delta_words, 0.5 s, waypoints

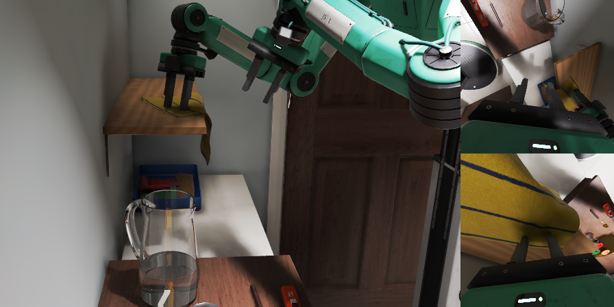R -127 253 1215, -14 97 -21, 83 0 -56, 40. L 62 185 1044, -39 90 17, -84 -43 33, 40. Base. Camera 618, 1 30 96, 100 -2 0

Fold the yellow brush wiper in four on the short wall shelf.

R left 19 down 3 near 43 cw 9 L away 1 tipaway 0 B500500500
